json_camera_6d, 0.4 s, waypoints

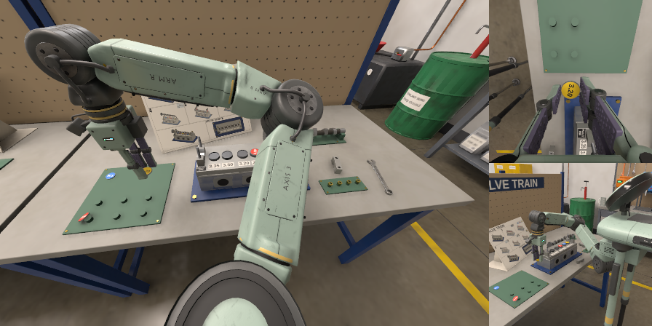R -260 11 419, -1 71 71, -13 -70 70, 29. Base. Head -7 45. Camera 460, 0 -71 -70
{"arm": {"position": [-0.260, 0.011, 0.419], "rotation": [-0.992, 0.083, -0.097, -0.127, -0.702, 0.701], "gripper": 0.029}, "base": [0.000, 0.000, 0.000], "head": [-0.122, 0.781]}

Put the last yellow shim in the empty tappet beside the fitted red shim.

{"arm": {"position": [-0.127, -0.066, 0.424], "rotation": [-0.992, 0.087, -0.091, -0.126, -0.700, 0.703], "gripper": 0.027}, "base": [0.000, 0.000, 0.000], "head": [-0.121, 0.781]}
